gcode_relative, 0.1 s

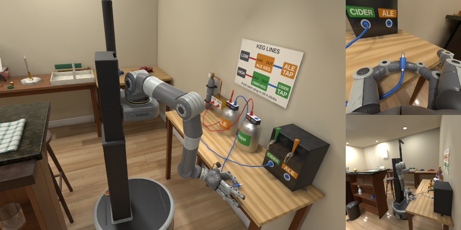R 495 -446 771, 85 -47 -21, -48 -87 1, 9, tips 0 -18 157, 30 94 177, 0 13 160, -30 94 177. Base. Camera -102 -1112 1610, 28 84 -47, 95 -30 4

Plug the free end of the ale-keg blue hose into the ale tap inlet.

G91 G1 X0.3 Y-0.4 Z0.0 A-1.7 B-2.7 C0.0 S0.0
